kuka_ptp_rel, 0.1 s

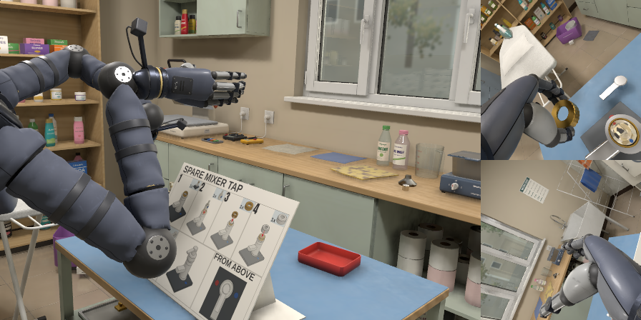R joints 46 16 -21 142 -3 -95 127, 522 -143 504, 79 60 11, 61 -78 -17, 96, tips 15 -12 123, 21 106 124, 4 106 125, -13 107 122, -28 104 102. L joints 113 33 -126 106 88 -97 158, 491 254 184, 0 0 -100, 1 -100 0, 44, tips 14 -15 124, 25 -74 126, 6 -74 125, -10 -43 56, -22 -42 51. Torso joints 737. Base. Camera 65 -1023 527, 50 84 -21, 86 -50 3

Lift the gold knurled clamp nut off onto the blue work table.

R: PTP_REL {A1 0.05, A2 0.01, A3 0.07, A4 -0.02, A5 0.08, A6 -0.03, A7 -0.02}
L: PTP_REL {A1 -0.98, A2 2.17, A3 -0.61, A4 3.09, A5 -4.34, A6 0.95, A7 -1.67}
L: GRIP(28.6)
